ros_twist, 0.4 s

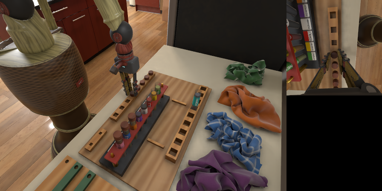R 510 -15 56, 6 -2 -100, -98 21 -6, 25. Camera 759 -543 595, -25 67 -70, 95 31 -4

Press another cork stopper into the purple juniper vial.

twist: {linear: {x: -0.001, y: 0.000, z: 0.012}, angular: {x: 0.00, y: 0.00, z: 0.00}}
gripper: {position: 0.015}
